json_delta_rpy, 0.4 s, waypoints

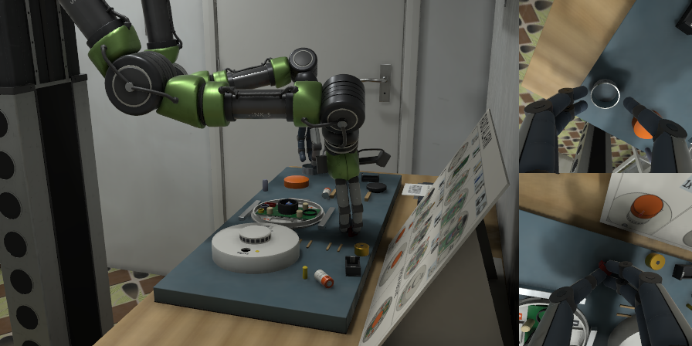R 623 -73 49, 14 -8 -99, 36 -92 12, 0, tips 0 -7 146, 12 9 147, -12 3 145. L 454 304 64, 0 0 -100, 50 -87 0, 50, tips 0 34 145, 12 -33 147, -12 -33 147. Base. Camera 798 -1022 431, -33 90 -28, 94 33 -3

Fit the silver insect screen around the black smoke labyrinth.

{"right": {"position": {"x": -0.1, "y": -0.1, "z": 0.0}, "thumb": {"thumb_x": 0.0, "thumb_y": 4.9, "thumb_z": -1.8}, "index": {"index_x": 0.0, "index_y": -8.0, "index_z": -3.1}, "middle": {"middle_x": 0.0, "middle_y": -1.5, "middle_z": -0.6}}, "left": {"position": {"x": 1.8, "y": 0.2, "z": -15.6}, "rotation": {"roll": 0.2, "pitch": -0.2, "yaw": 0.4}, "thumb": {"thumb_x": 0.0, "thumb_y": -0.3, "thumb_z": 0.0}, "index": {"index_x": 0.0, "index_y": -0.5, "index_z": 0.0}, "middle": {"middle_x": 0.0, "middle_y": -0.3, "middle_z": 0.0}}, "base": {"forward": 0.2, "left": 0.0, "turn_left": 0.0}}
